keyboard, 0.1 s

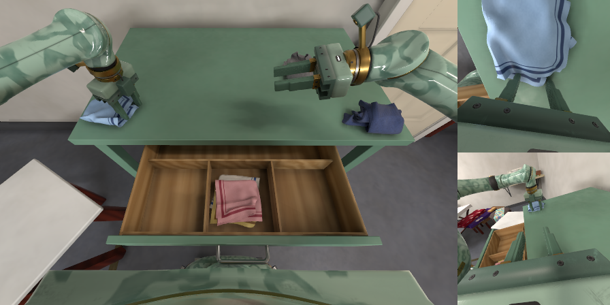R 111 247 328, -96 25 9, 10 0 100, 37. L -296 391 380, -6 100 3, 37 0 93, 52. Base. Head 0 60. Camera 1187, 0 87 50, 100 0 0

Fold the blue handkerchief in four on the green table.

L> f2 s1
